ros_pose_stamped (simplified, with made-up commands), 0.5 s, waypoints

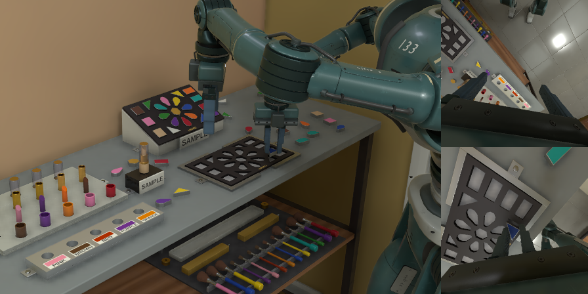R 339 -384 879, 1 0 -100, -99 -13 -1, 21. L 481 17 1125, 0 0 -100, 0 100 0, 110. Base. Camera 399 1348 1672, 4 -91 -42, -100 -6 3
right_pose: {position: {x: 0.3385, y: -0.3839, z: 0.8794}, orientation: {x: -0.751, y: 0.660, z: -0.001, w: 0.004}}
right_gripper: {position: 0.0214}
left_pose: {position: {x: 0.4806, y: 0.0166, z: 1.1250}, orientation: {x: -0.001, y: 1.000, z: 0.000, w: 0.000}}
left_gripper: {position: 0.1100}
base: {forward: 0.0000, left: 0.0000, turn_left: 0.000}

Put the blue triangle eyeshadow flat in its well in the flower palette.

right_pose: {position: {x: 0.3363, y: -0.3835, z: 0.8714}, orientation: {x: -0.751, y: 0.660, z: -0.001, w: 0.004}}
right_gripper: {position: 0.0190}
left_pose: {position: {x: 0.4806, y: 0.0167, z: 1.1249}, orientation: {x: -0.001, y: 1.000, z: 0.000, w: 0.000}}
base: {forward: -0.0002, left: -0.0001, turn_left: 0.000}
